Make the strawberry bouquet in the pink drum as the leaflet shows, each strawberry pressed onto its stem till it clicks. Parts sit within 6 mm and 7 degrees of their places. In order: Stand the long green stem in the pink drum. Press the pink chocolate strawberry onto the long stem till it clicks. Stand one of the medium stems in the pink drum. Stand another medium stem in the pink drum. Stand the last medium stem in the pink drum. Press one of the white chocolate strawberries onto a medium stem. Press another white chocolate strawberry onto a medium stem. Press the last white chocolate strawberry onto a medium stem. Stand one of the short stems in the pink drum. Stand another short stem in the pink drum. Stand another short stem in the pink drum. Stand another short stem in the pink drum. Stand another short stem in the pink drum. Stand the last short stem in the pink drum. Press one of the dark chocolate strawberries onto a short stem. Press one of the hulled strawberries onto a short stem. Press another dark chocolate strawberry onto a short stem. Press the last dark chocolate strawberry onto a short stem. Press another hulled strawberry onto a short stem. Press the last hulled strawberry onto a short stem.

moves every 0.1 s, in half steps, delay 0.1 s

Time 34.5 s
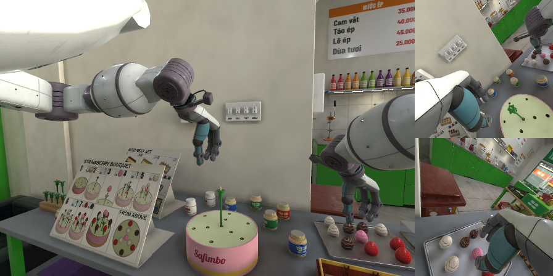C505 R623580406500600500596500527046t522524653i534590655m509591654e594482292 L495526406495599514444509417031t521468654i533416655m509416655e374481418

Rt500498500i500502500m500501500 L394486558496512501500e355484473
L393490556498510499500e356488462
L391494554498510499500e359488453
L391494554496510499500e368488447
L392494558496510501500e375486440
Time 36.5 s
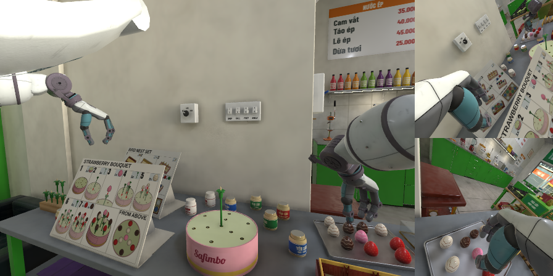C505 R623580406500600500596500527044t522525653i534590654m509590654e594482292 L379518466499600504416502446031t521468654i533416655m509416655e282469366

L395512555498510501500e500496500
L397524555498510501500e504500505
L408548549496510501500
L421570544496510501500
L444592531498510501500
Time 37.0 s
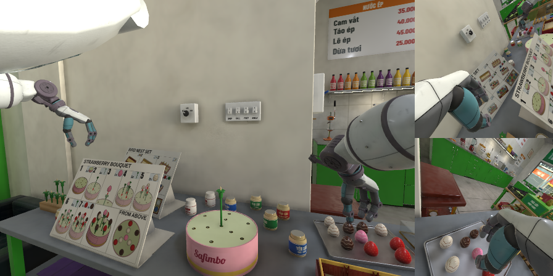C505 R623580406500600500596500527044t522525653i534590654m509590654e593482292 L355523478500600502411501454031t521468654i533416655m509416655e282469367

L468606518499510502500
L487608506499508502500
L496602501
L500586500500502500500e510516512
L502566499
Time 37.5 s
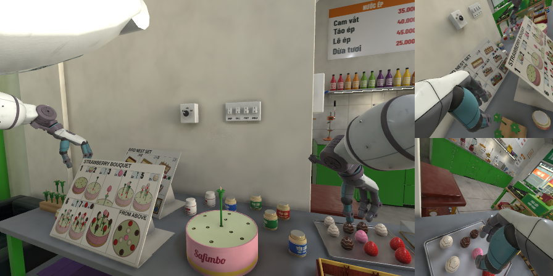C505 R623580406500600500596500527044t522525653i534590654m509590654e593482292 L346549483500600500408500461031t521468654i533416655m509416655e286476371

L501538502
hold
hold
hold
R506518492
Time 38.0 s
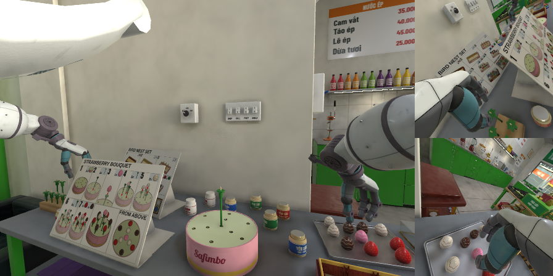C505 R623579406500600500596500527044t522525653i534590654m509590654e594482292 L346559483500600500408500461031t521468654i533416655m509416655e287478373

R513534486
R512550484 L500502500
R506552492e494516508
R501546498500500500500
R500532500t500501500i500499500m500499500
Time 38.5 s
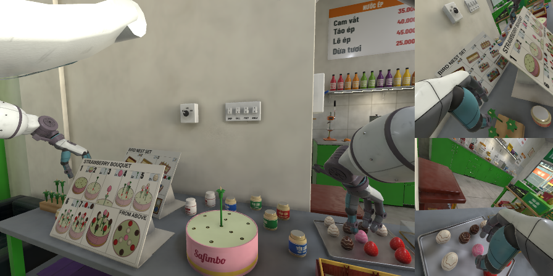C505 R625589403500600500596500527044t522525653i534590654m509590654e593486292 L346559483500600500408500461031t521468654i533416655m509416655e287478373

R498524499t500504500i500496500m500496500
R500510500
R500502500t500504500i500496500m500496500
Rt500503500i500496500m500496500
Rt500503500i500496500m500496500
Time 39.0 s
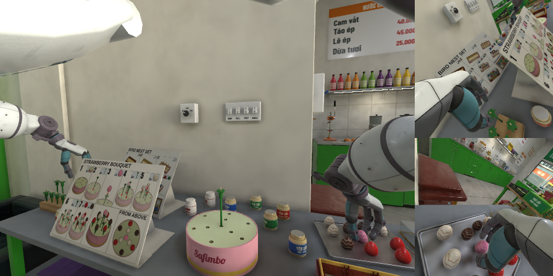C505 R626593403500600500596500527036t522529653i534586654m509586654e592488294 L346559483500600500408500461031t521468654i533416655m509416655e287477373

Ri500496500m500496500
Rt499503500i500496500m500496500
Rt499503500i500496500m500496500
Ri500496500m500496500
Rt500498500i500501500m500496500
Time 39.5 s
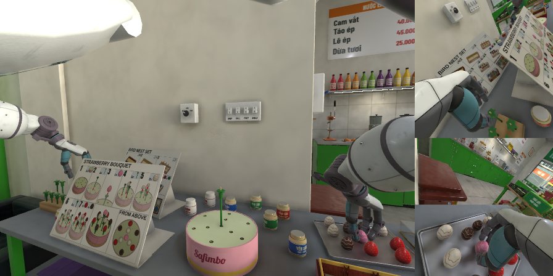C505 R625594403500600500596500527027t521532653i534581655m509580654e592488294 L346559483500600500408500461031t521468654i533416655m509416655e287477373

Rm500496500
Rm500496500
Rt501504500i500498500m501500500
Rt501508499i499495499m500500499
Rt501509499m500499499
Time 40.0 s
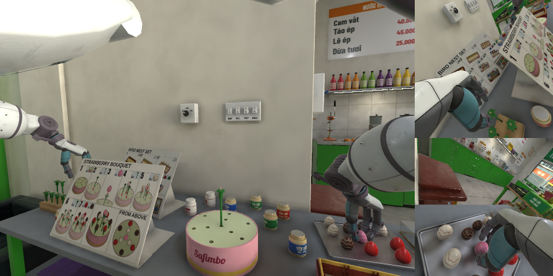C505 R625594403500600500596500527027t521531653i534581655m509576654e592488294 L346559483500600500408500461031t521468654i533416655m509416655e287477373

Ri499496499m500497498
Rt500509498i500495499m500496498
Rt500510498i500494499m500495498
hold
Rt500511498i499494499m499495499
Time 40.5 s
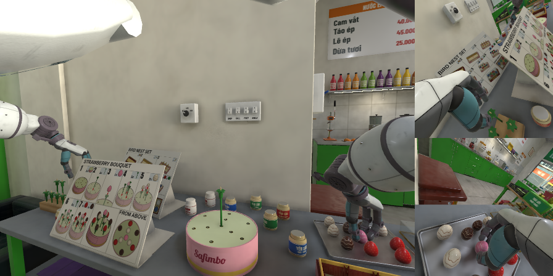C505 R625594403500600500596500527023t521534653i534579654m509576653e592488294 L346559483500600500408500461031t521468654i533416655m509416655e287477373

R500488500t501511498
R498474501
R484452501500498500500
R464440498500496500500e511468480
R441432496500494500500t501511497i499494498m500494498
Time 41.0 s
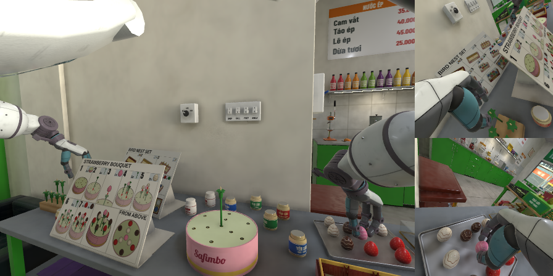C505 R624589403500600500596500527022t521535653i534578655m508576654e593486292 L346559483500600500408500461031t521468654i533416655m509416655e287477373

R419438494498492501500t501512497i499493498
R405444494498490501500t501514496i499492497m500493497
R401448495498488501500t501515496m500493497e505478488
R396452495499490502500t501516496i498491498m500491497e505478494
R396456493499490502500e502482499
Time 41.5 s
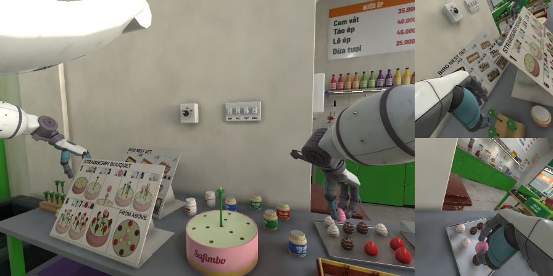C505 R603573402501600501594499535021t521535653i534577654m509575654e595479286 L346559483500600500408500461031t521468654i533416655m509416655e287477373

R396460493499490502500e500486506
R396456495500490500500e499484511
R394460493498490501500e497488518
R394460495499490502500e495490520
R395456497499490502500e493488527
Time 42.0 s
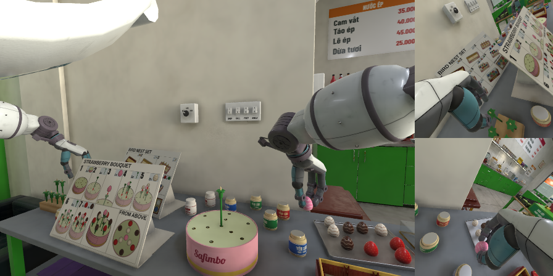C505 R573561400501600501590499544020t521535653i533577655m509575654e595474289 L346559483500600500408500461031t521468654i533416655m509416655e287477373

R394458493498490501500e492488531
R396460493498488501500e490488536
R396458495498488501500e489488541
R394460495498490501500e487488548
R394458495499490502500e482488553
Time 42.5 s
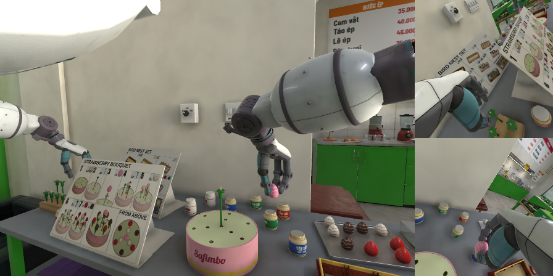C505 R549551399501600501586499552020t521535653i533577655m509575654e593472296 L346559483500600500408500461031t521468654i533416655m509416655e287477373

R394458495499490502500e479486556
R394464493498490501500e474488562
R403468495498490501500e472490562
R413474496498492501500e474492555
R434490496498494501500e478500546
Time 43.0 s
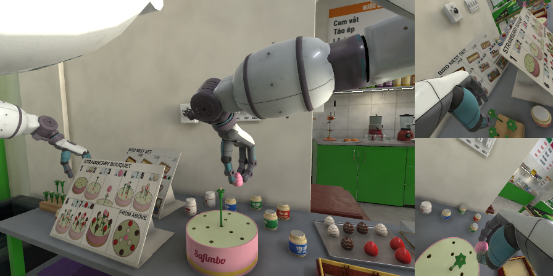C505 R522540397500600501581499559020t521535653i533577655m509575654e588469311 L346559483500600500408500461031t521468654i533416655m509416655e287477373

R456498498t500512497i500494498m500495497e484500532
R480506497
R494502500
hold
hold
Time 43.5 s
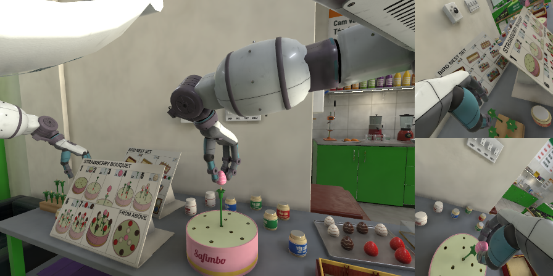C505 R512539397500600500579500561021t521535653i535577655m509575654e584469318 L346559483500600500408500461031t521468654i533416655m509416655e287477373

hold
R499502504
R500502508
R500504508
R502504508
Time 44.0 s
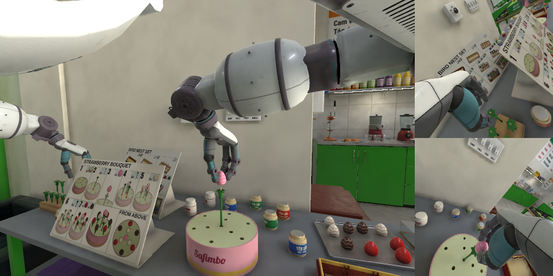C505 R512540398500600500579500561021t521535653i535577655m509576654e584469318 L346559483500600500408500461031t521468654i533416655m509416655e287477373

R501506504
R501508502
R500510500
R500510500
R500510500
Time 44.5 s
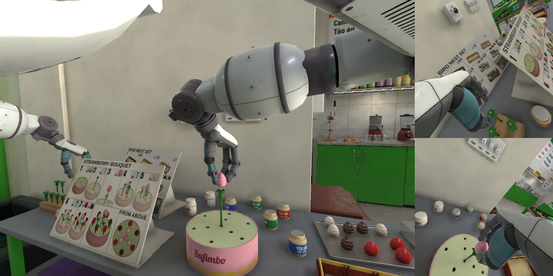C505 R512542399500600500579500561021t521535653i535577655m509576654e583470319 L346559483500600500408500461031t521468654i533416655m509416655e287477373

R500510500
R499510498
R499510498
R500510500
R501510502
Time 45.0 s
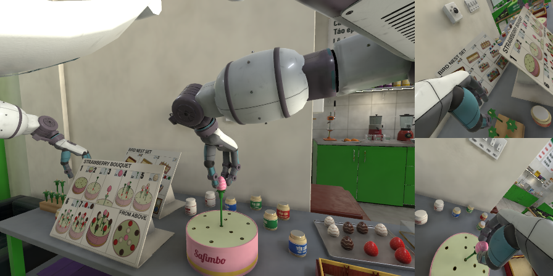C505 R512545398500600500579500561021t521535653i535577655m509576654e583472319 L346559483500600500408500461031t521468654i533416655m509416655e287477373

R500510500
R500514500t502514497m499493498
R500516500t502515496i498493498
R500518500t502517496i498492498m499492498
R501502502500500500500
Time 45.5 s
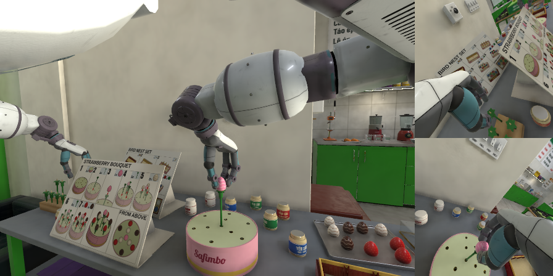C505 R512545399500600501579499561020t521535653i534577655m508575654e583473319 L346559482500600500408500461031t521468654i533416655m509416655e287477373

R502498501
hold
hold
R499502498
hold
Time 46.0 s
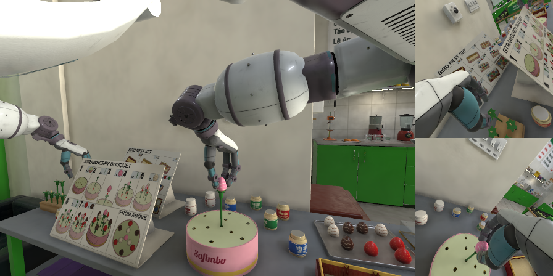C505 R512545399500600501579499561020t521535653i534577655m508575655e583473319 L346559483500600500408500461031t521468654i533416655m509416655e287477373

hold
R500504500498500501500t501513497i499494498m500494498 L502518501
Rt500504499i500498499m500498499 L502534501
Rt500499500i500501500m500501500 L502550501
L501550502t500497500i500502500m500502500
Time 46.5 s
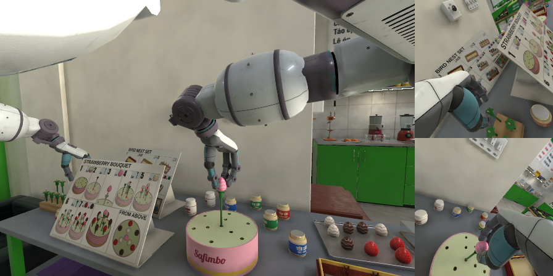C505 R512545399500600500579500561021t521534653i534577655m508575654e583473319 L347563483500600500408500461031t521468654i533416655m509416655e288479374

R500504500i500501500m500501500 L500546500t500494500i500505500m500505500
R500502500t500499500i500501500m500501500 L500534500t500494500m500505500
R500492500t500498500i500503500m500503500 L502520499t500494500i500505500m500505500
R500480500t500494500i499508500m500510500 L500510500t500494500i500505500m500505500
R502466499t500490500i499512500m500515500 Lt500495500i500505500m500505500
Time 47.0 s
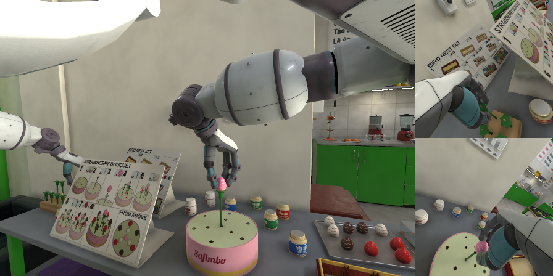C505 R512544399500600500579500561027t521532653i534581655m508578655e583473319 L347573483500600500408500461019t521461654i533422655m509422655e290482375

R504460501t500493500i499509500m501511500 Lt500494500i500506500m500505500
R523460506t500497500i500504500e511474482 Lt500494500i500506500m500505500
R546466514t500501500e518474468 Lt500499500i500501500m500505500
R573484521e524484454 Lm500506499
R593506525e526496447 L502500499t501495498i500503499m500501499
